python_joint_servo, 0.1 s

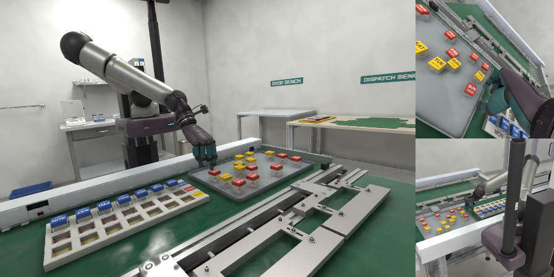R joints 53 64 65 118 -119 40 79, 533 16 65, 0 0 -100, 99 10 0, 21, tips 15 22 124, 15 72 126, 6 43 74, -10 40 66, -21 39 60. Torso joints 752. Base. Camera 1067 -345 286, -80 56 -21, 59 81 -8
arm.servo_j([0.921, 1.109, 1.134, 2.052, -2.084, 0.696, 1.384])
arm.gripper.move(0.021)
arm.move_thumb(0.015, 0.022, 0.124)
arm.move_index(0.015, 0.072, 0.126)
arm.move_middle(0.006, 0.043, 0.074)
arm.move_ring(-0.010, 0.040, 0.066)
arm.move_little(-0.021, 0.039, 0.060)
torso.move(0.752)
base.move(0.000, 0.000, 0.000)

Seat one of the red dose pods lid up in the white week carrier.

arm.servo_j([0.854, 1.130, 1.140, 2.040, -2.103, 0.722, 1.407])
arm.move_index(0.015, 0.071, 0.125)
arm.move_middle(0.006, 0.044, 0.073)
arm.move_ring(-0.010, 0.040, 0.065)
arm.move_little(-0.021, 0.039, 0.059)
